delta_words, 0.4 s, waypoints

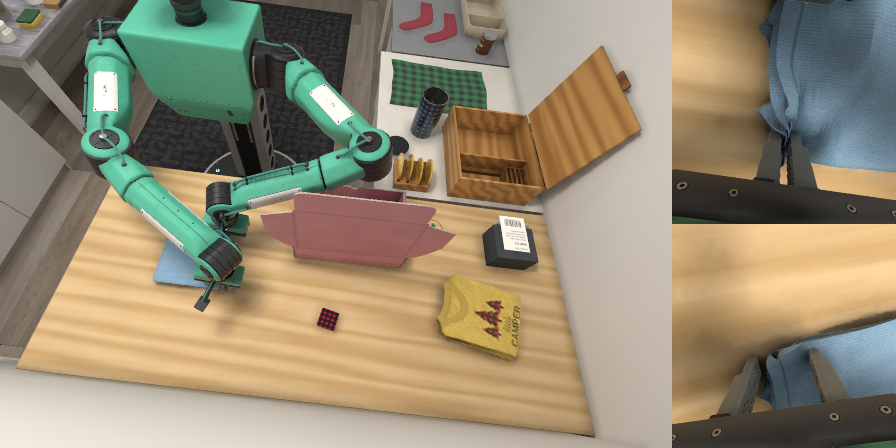R -262 867 252, -27 96 3, -96 -27 10, 51. L -253 869 387, -12 99 -3, -99 -11 11, 7. Base. Camera 888, 6 89 46, 100 -7 0

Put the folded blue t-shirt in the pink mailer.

R left 4 down 4 tipleft 1 close 11 L down 4 tipaway 0 close 3
